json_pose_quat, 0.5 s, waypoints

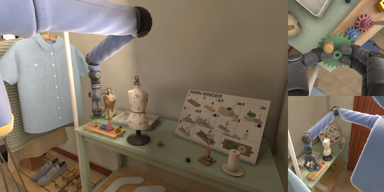R 629 193 100, 0 -1 -100, -58 -81 1, 11, tips 0 -18 157, 15 14 160, -15 17 160. Base. Camera 130 -736 469, 69 69 -24, 70 -71 -1
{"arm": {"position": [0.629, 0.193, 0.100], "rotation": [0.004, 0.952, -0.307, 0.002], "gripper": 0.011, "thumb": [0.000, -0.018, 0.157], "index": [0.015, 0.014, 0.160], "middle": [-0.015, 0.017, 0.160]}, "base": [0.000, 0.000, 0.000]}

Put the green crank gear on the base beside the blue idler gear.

{"arm": {"position": [0.608, 0.197, 0.089], "rotation": [-0.003, 0.951, -0.309, -0.001], "gripper": 0.000, "thumb": [0.000, -0.010, 0.153], "index": [0.015, 0.008, 0.156], "middle": [-0.015, 0.009, 0.155]}}
